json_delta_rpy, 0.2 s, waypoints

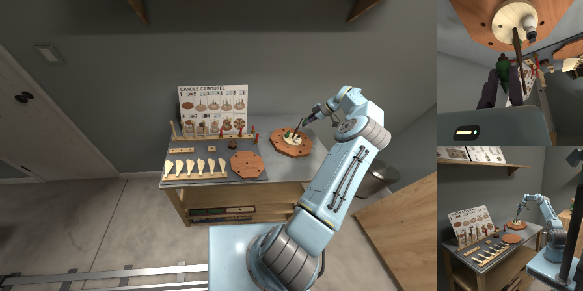R 637 -335 162, 18 47 -86, -93 37 0, 20. Base. Camera 19 181 661, 68 -3 -73, -5 -100 0

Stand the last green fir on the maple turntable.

{"arm": {"position": {"x": 7.0, "y": 10.5, "z": -49.0}, "rotation": {"roll": 0.0, "pitch": 0.0, "yaw": 5.0}, "grip": 0.00}, "base": {"forward": 0.0, "left": -0.1, "turn_left": 0.0}}
